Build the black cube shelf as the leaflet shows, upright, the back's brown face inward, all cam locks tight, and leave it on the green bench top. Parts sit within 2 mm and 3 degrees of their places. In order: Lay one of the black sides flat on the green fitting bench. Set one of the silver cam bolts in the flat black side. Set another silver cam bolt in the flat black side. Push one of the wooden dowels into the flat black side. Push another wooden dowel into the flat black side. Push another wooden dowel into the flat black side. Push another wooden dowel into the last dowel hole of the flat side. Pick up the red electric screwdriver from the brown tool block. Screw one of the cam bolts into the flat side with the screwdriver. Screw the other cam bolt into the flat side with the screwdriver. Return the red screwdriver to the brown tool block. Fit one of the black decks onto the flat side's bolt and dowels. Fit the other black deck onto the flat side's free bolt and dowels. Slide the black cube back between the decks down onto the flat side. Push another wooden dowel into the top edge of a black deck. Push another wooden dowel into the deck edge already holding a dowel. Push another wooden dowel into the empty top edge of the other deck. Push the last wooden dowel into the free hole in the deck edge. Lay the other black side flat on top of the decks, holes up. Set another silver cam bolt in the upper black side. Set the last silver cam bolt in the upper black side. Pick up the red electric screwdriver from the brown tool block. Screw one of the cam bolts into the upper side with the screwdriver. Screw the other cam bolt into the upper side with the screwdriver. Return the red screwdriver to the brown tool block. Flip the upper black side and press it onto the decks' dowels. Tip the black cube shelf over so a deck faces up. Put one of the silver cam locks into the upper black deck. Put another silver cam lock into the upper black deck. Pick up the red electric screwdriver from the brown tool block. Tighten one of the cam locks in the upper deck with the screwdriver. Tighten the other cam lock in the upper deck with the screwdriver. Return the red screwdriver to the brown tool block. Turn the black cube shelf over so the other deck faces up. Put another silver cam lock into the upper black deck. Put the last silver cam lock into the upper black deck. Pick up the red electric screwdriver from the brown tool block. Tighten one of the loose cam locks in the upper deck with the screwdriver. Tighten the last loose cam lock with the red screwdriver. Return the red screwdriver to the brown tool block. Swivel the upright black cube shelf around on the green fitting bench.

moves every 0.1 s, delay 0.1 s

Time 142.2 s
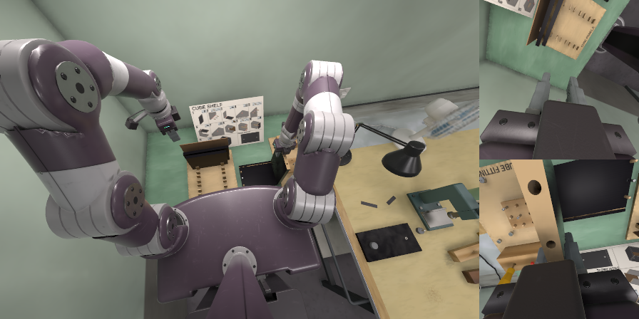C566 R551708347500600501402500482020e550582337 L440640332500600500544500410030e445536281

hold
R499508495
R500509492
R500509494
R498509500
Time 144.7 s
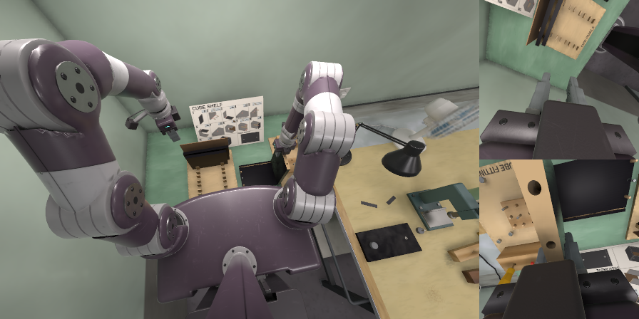C566 R551709348500600501402500482020e550582337 L440639332500600500544500410030e445536282

R499505498500500500500 L508514505500503500500
R499503498 L516526508500504500500
R499501498501500500520 L522537510501505500500
L527545511501506500500
R499499498 L529548512501507500500
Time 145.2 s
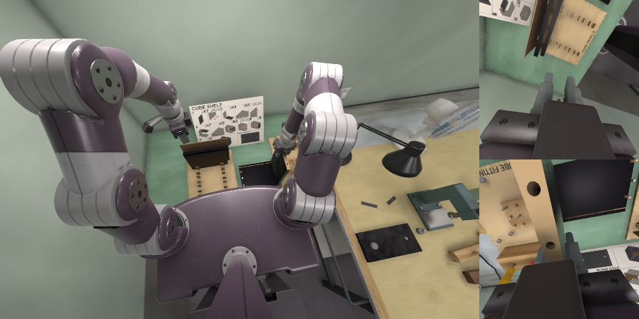C566 R550709346500600502402500482040e549582335 L449655336499600500537500407022e448543293

R500491499 L530550512501507499500
R500483498 L530551512501506499500
R500471498 L530551512501506499500
R500463498 L529548512501505499500
R500470498 L521535508501504499500
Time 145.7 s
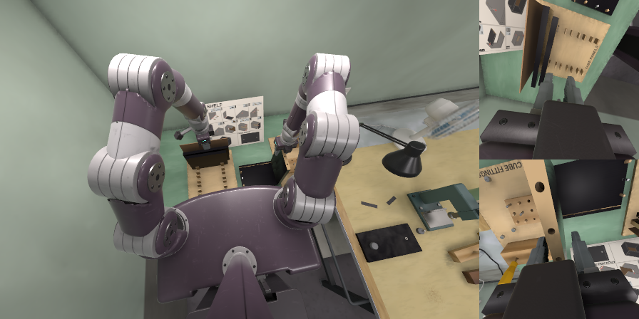C566 R551698346500600503402500482040e549571333 L465681343499600499526499404022e459563311

R499481497 L513521504
R499488497 L508514502
R499489497 L507513503501501500500
R499489497 L507513503501502500500
R499488498 L508513503
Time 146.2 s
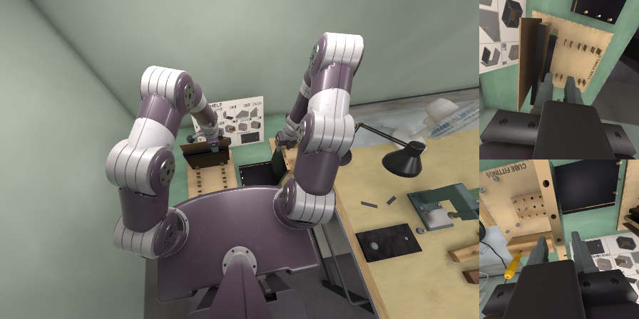C566 R551689346500600503402500482040e550563333 L470691346499600500523500403022e463571315

R499488498 L508514503501501499500
R499486497e498489494 L513522505500502500500
R499484498e498488488 L519533508501503500500
R500486496 L519533507501503500500
R501490498 L514521505
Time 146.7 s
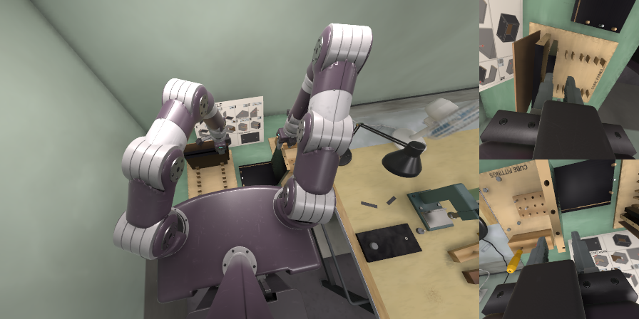C566 R551683346500600503402500482040e549557329 L478704349499600500519500402022e469584319

L507511502
hold
L499500499
hold
hold
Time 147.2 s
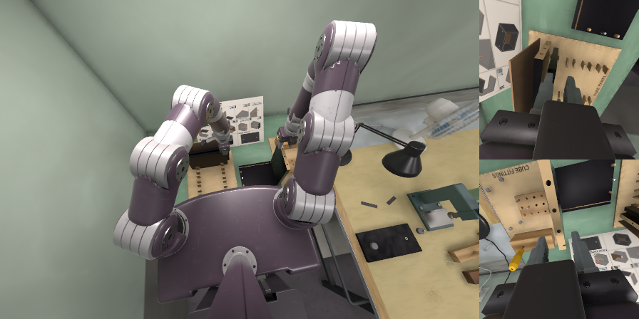C566 R551682346500600502402500482040e549557329 L480707350499600501519501402022e470587320

hold
L499499499
L498499499
R498499499
hold
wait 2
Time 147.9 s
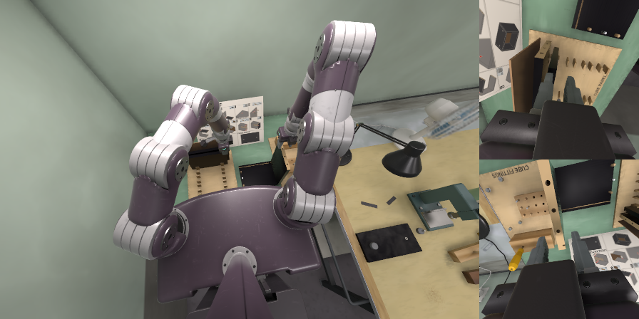C566 R550682346500600502402500482040e549557329 L480707351499600501519501402022e470587320

L493500500
L485500502
L471500505
L460499507
L454499508499500500500
L456500507499500500500
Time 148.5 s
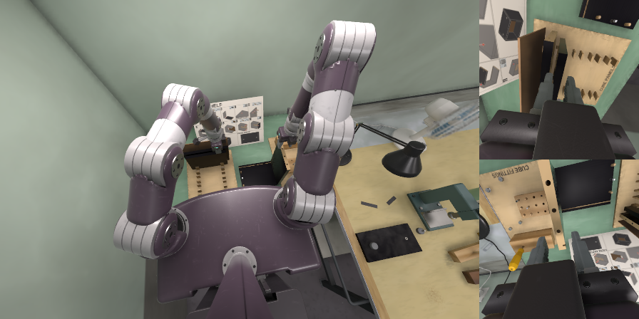C566 R550682346500600502402500482040e548557329 L467707353500600500519500402022e459587323

R500499498 L466500505
L479499503
L491498501
L497499500
hold
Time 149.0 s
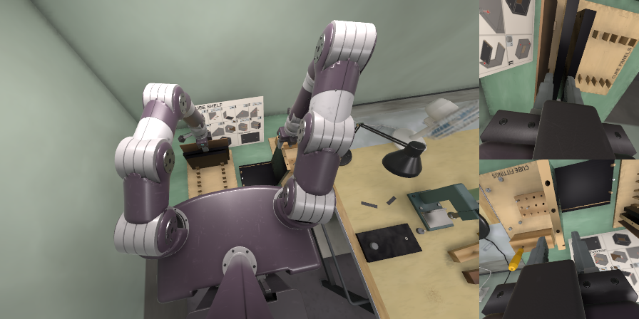C566 R551682346500600502402500482040e549557329 L454707356500600500519500402022e452588324

hold
L500505500
L500510500
L500514500501499500500
L500515500
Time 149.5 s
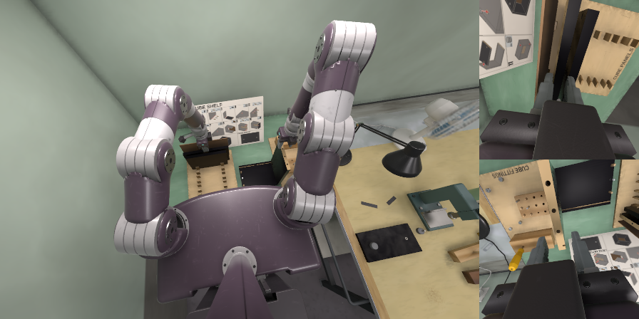C566 R551682346500600502402500482040e549557329 L454710356500600500519500402022e452592325

L499514499
L499512499
L499511499
L500516497
L499520497
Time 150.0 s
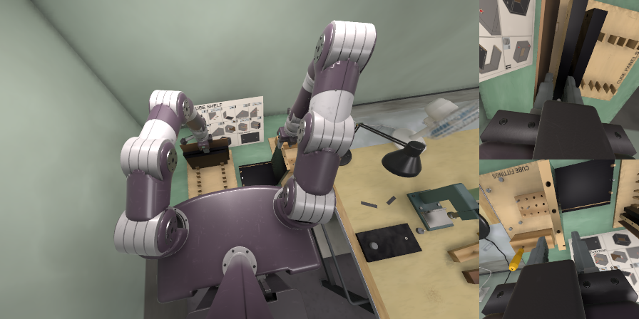C566 R551682346500600502402500482040e549557330 L454714358500600500520500402022e452596327

L499523497
L500524496
L499501502500500500500
hold
R499499502
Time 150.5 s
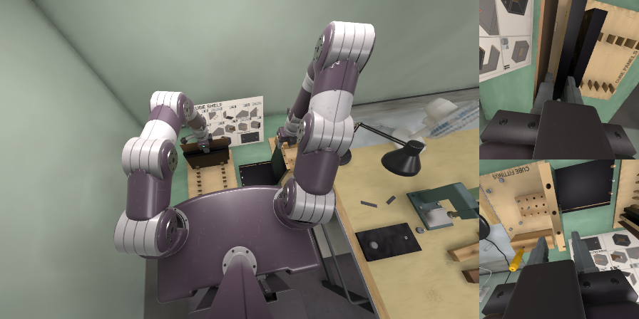C566 R550682346500600502402500482040e549557330 L454714359500600498520498402022e451596327

hold
hold
hold
L502495499
L506491500501500500500
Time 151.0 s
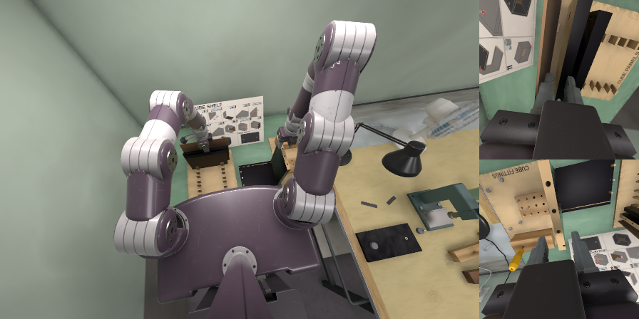C566 R551682346500600502402500482040e549557329 L454714358500600500520500402022e452595326

L519492502
L532496503
L539499503
L540500503
L540500504
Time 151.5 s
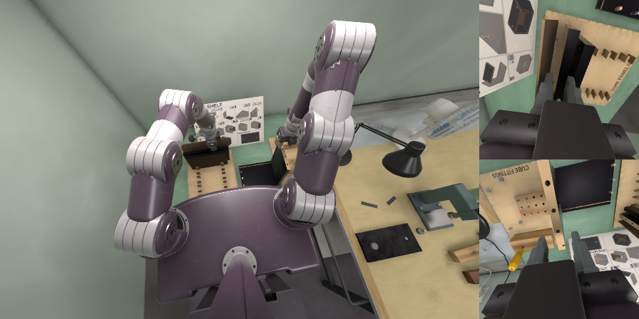C566 R551682346500600502402500482040e549557329 L468712360500600500520500402022e463595325

L537500504
L528500503
L519499501
L509499499
hold
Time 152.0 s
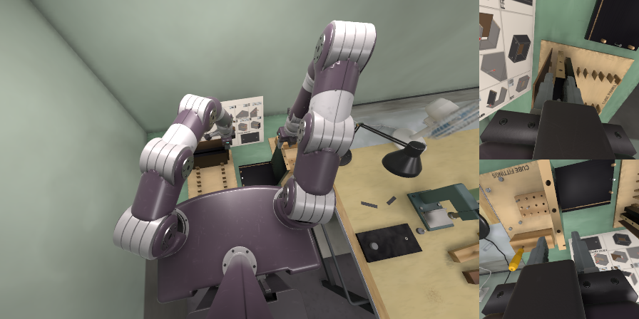C566 R550683346500600502402500482040e548557329 L483712362500600500520500402022e471598323

hold
hold
hold
L500503499500501500500
L500506499
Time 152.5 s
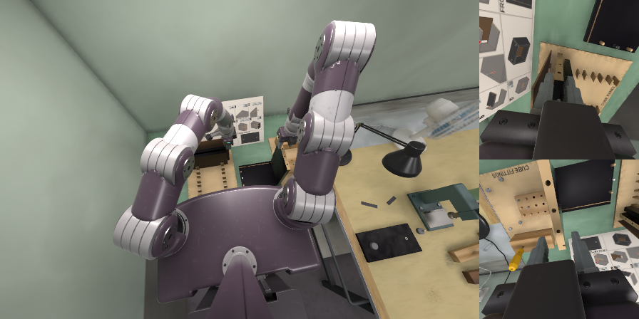C566 R551682346500600502402500482040e549557329 L484713362500600500519500402022e471599323

L499508499
L499508499
L499509499
L499509499
L499509500
